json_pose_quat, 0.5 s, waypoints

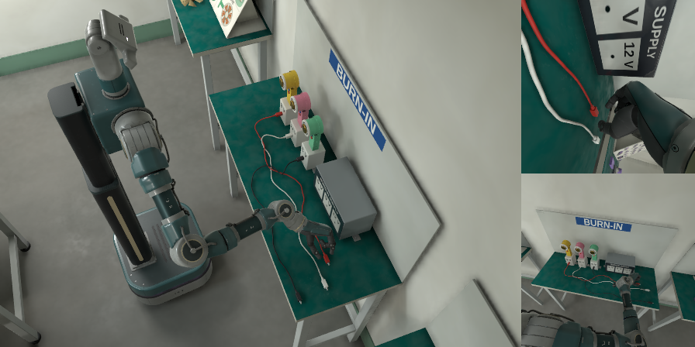R 492 -569 840, -2 -72 -69, 100 -8 5, 16, tips 15 25 124, 15 69 125, 6 43 75, -10 40 67, -22 39 59. Base. Camera 21 -1095 2396, 22 49 -84, 91 -42 0
{"arm": {"position": [0.492, -0.569, 0.840], "rotation": [0.282, 0.683, 0.617, -0.271], "gripper": 0.016, "thumb": [0.015, 0.025, 0.124], "index": [0.015, 0.069, 0.125], "middle": [0.006, 0.043, 0.075], "ring": [-0.010, 0.040, 0.067], "little": [-0.022, 0.039, 0.059]}, "base": [0.000, 0.000, 0.000]}

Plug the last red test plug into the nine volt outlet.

{"arm": {"position": [0.496, -0.569, 0.814], "rotation": [0.280, 0.686, 0.614, -0.272], "middle": [0.006, 0.043, 0.074], "little": [-0.021, 0.039, 0.059]}}
